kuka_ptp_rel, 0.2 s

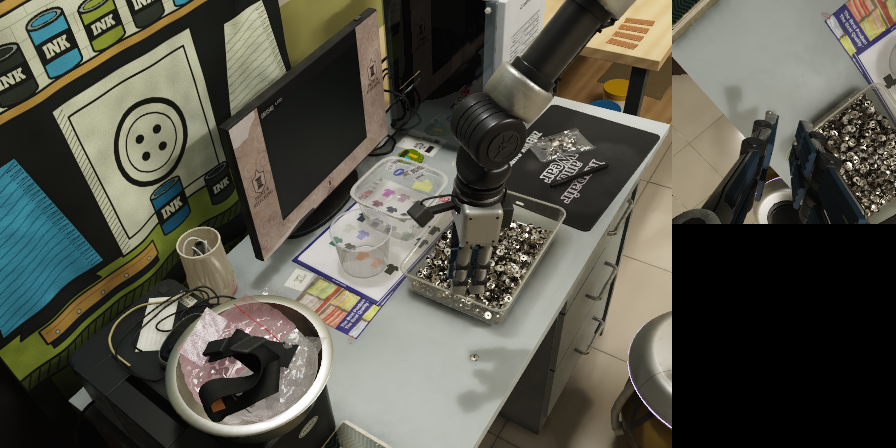R joints -56 57 80 -1 38 19, 364 486 173, 6 7 -100, 62 -79 -1, 21. Torso joints 143. Camera 48 1096 923, 50 -54 -67, -80 -59 -12

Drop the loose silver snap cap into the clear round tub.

PTP_REL {A1 -1.20, A2 5.57, A3 -3.33, A4 0.05, A5 -2.81, A6 -5.88}
GRIP(9.8)
